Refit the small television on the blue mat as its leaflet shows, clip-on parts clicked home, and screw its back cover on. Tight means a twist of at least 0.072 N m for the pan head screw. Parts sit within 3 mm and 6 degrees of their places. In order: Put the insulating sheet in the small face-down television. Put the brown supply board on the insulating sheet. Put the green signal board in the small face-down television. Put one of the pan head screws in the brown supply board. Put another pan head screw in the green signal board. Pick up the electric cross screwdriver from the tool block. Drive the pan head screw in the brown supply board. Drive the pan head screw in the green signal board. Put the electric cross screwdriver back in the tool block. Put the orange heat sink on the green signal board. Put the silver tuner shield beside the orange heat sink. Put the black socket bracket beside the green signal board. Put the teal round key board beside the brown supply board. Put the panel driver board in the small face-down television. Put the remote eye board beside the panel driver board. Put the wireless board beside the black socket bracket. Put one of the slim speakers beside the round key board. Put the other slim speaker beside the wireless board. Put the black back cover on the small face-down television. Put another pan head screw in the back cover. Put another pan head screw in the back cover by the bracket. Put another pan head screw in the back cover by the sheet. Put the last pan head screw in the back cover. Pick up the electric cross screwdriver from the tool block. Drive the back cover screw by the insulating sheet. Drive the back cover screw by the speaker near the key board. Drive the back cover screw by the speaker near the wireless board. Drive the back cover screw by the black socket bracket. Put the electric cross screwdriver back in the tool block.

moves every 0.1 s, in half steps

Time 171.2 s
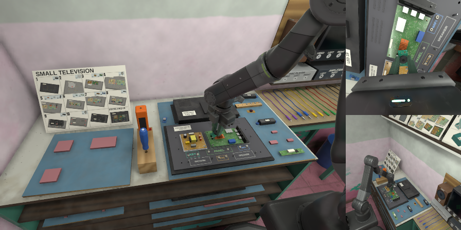C541 R549636379501600500550500414020e573502332

R410500435499538502500
R410498435499538502500
R414498436499536502500
R422502442499532502500
R447512461499522502500
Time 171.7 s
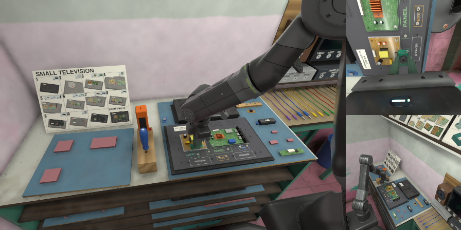C541 R526637362501600500520500402020e563503321

R473520480499512502500
R492520492
R501514498
hold
hold
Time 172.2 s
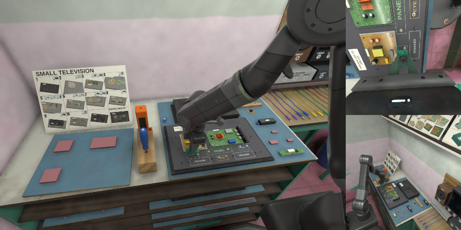C541 R524640361500600500517500401020e559505321

hold
hold
hold
R504500502
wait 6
R503508497
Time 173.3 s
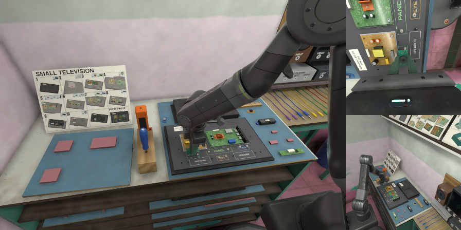C541 R524641361500600500517500401020e559505321

R505520498
R505520498
R503514499
R503510499
R500510500
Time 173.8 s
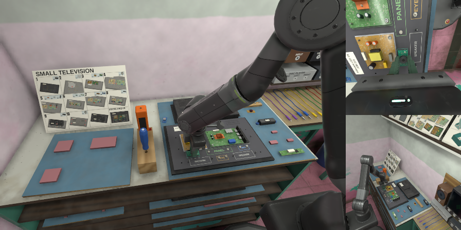C541 R525645361500600500517500401020e556508323

hold
hold
R503502499
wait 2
R503506499
R503510499
R503514499
R503516499
hold
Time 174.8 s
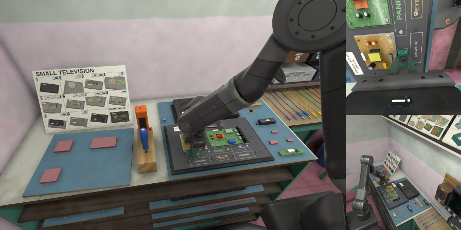C541 R525646361500600500517500401021e555508323

hold
R503504499
R503498499
R503492499
R503490499
R503488499
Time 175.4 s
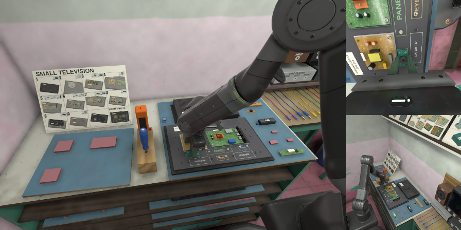C541 R525646361500600500517500401021e556508323

hold
hold
R503488499500500500510
R501488498500500500506
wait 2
R503492499
hold
